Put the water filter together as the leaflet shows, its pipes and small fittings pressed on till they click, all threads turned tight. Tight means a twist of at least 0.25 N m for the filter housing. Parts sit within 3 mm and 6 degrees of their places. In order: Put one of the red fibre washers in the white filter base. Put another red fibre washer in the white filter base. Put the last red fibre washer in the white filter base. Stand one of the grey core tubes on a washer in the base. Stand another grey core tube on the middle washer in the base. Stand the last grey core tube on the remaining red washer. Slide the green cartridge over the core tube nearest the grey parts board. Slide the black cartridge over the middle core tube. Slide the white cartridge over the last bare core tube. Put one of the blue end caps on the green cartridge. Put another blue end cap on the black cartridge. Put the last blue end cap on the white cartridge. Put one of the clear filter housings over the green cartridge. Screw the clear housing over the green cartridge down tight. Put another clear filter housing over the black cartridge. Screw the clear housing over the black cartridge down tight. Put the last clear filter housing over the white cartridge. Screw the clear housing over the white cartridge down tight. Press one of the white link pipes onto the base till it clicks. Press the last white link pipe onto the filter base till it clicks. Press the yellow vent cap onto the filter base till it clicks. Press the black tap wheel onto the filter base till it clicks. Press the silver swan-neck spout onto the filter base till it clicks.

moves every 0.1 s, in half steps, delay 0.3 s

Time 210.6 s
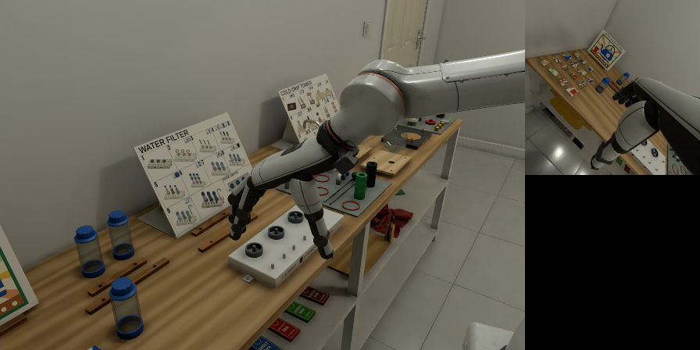C526 R506604404500600500408500539136t521485675i530648677m506649678r482650673l460647646e637526370

hold
R501500502
Ri501500500m501500500r500485502l500497502
Ri503500500m502500500r501441491l502469509
Rm503500500r502416458l509424494
Ri503501500r503430424l511414454
Rr501468434l507445436
Rr501494466l501486451
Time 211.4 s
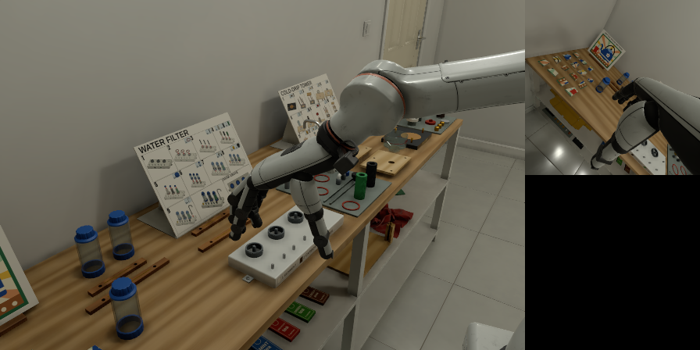C526 R506604404500600500408500539136t521485675i532648677m507649678r483608670l461626654e637526370

Rr501500492l499502478
Rr501500497l500502493
R500504500i500501500l501500497
R502516499l501500498e500518500
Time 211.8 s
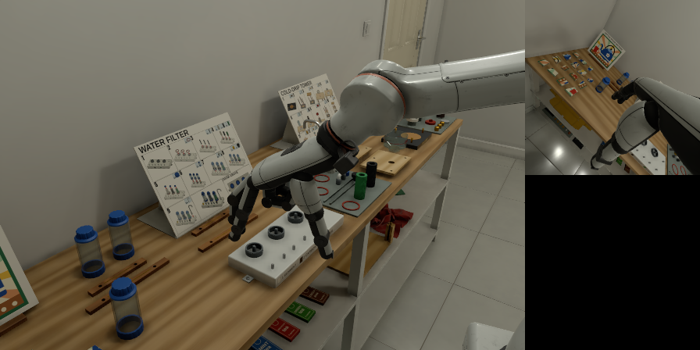C526 R506604404500600500408500539136t521484675i534648677m509649678r485557596l469555591e637526370

R503532500l501500498e502536499
R501546502e500544500
R501552502e498542501
R501548502e500542500
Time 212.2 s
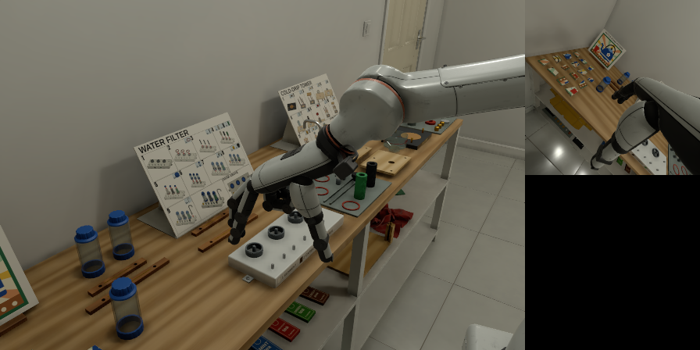C526 R506608404500600500408500539136t521484675i534649677m509649678r486557594l470555585e637530370

R500542500e500542500
R500538500e500542500
R501538502e500542500
R501534502e502542499
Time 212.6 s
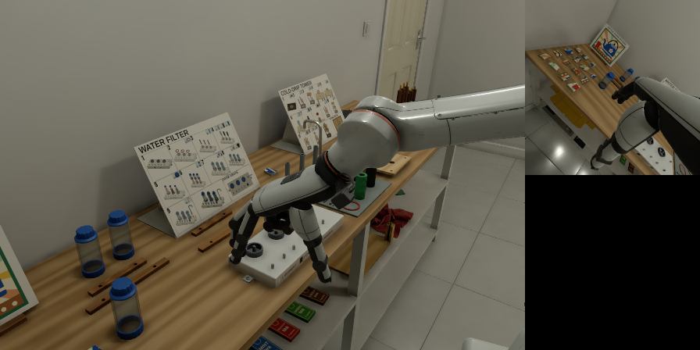C526 R506618404500600500408500539136t521484675i534649677m509649678r486557593l470556585e637537370

R500522500e503538500
hold
R503500500
hold
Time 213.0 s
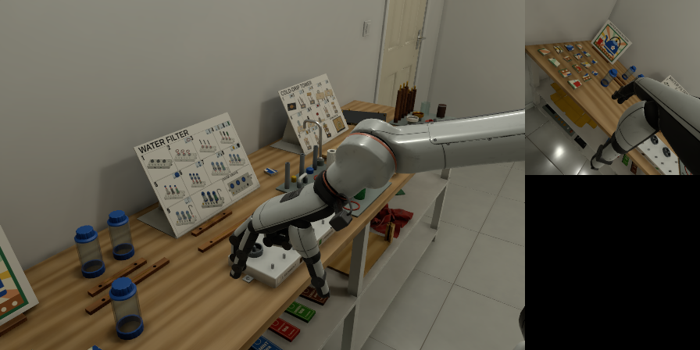C526 R506626404500600500408500539136t521484675i534649677m509649678r486557593l470556585e637546370

hold
hold
hold
B500496500
B500491500
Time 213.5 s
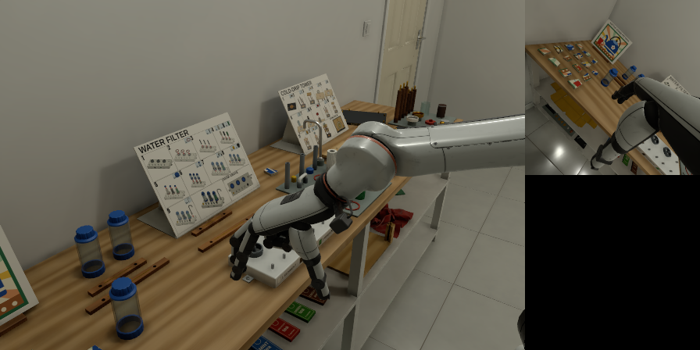C526 R506626404500600500408500539136t521484675i534649677m509649678r486557593l470556585e637548370

B500485500
B500480500
B500475500
B500469500
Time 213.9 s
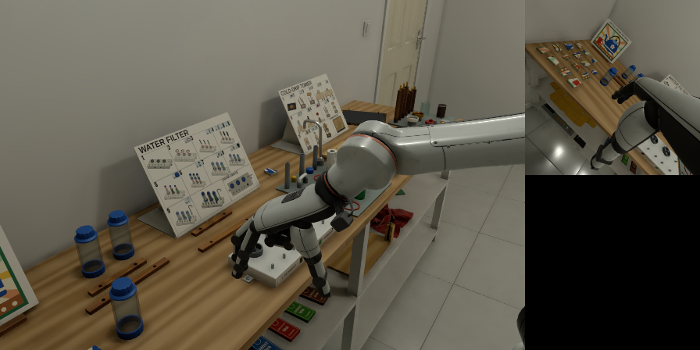C526 R508626407500600500408500539136t521484675i534649677m509649678r486557593l470556585e638548373

B500464500
B500460500
B499455500
B499450500
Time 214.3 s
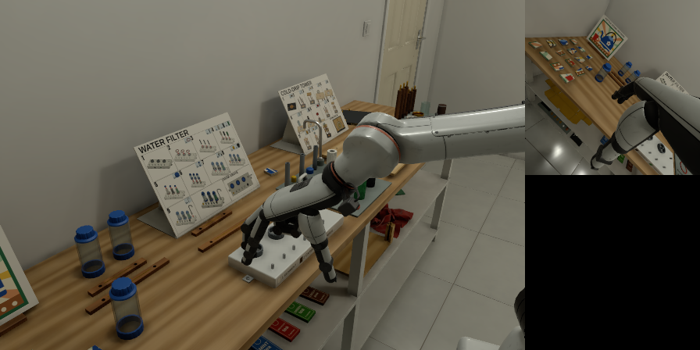C526 R512626418500600500408500539136t521484675i534649677m509649678r486557593l470556585e642548382

B500447499
B500443499
B500439500
B500435500
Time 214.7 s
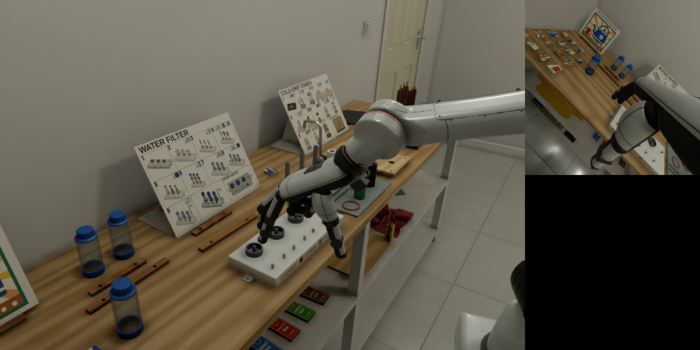C526 R520626436500600500408500539136t521484675i534649677m509649678r486557593l470556585e650548399

B500433500
B499432500
B499429500
B500429499
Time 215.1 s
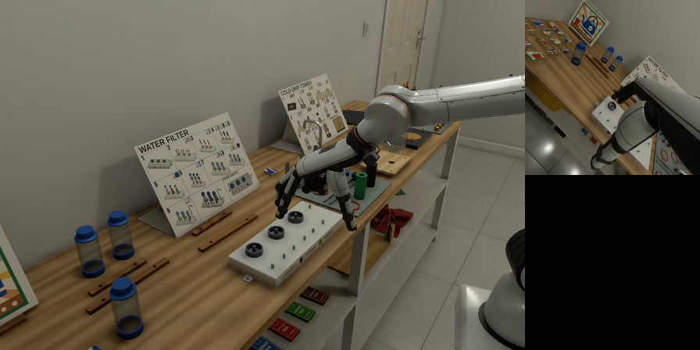C526 R531626461500600500408500539136t521484675i534649677m509649678r486557593l470556585e660548424

B500426500
B500425500
B499426500
B499426499
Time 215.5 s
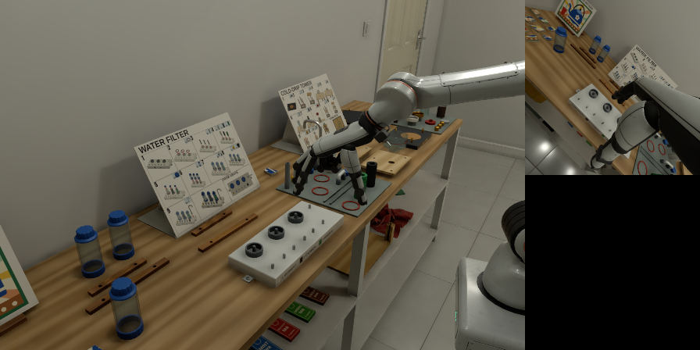C526 R543626490500600500408500539136t521484675i534649677m509649678r486557593l470556585e672548451

B500427499
B500428500
B500430500
B500432500
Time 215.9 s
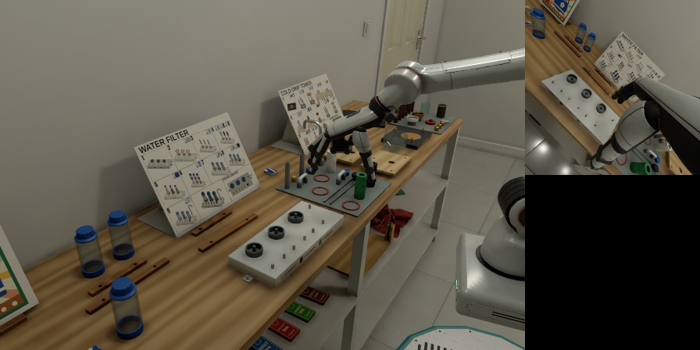C526 R556626520500600500408500539136t521484675i534649677m509649678r486557593l470556585e685548481

B500433500
B499436500
B499440500
B500442500
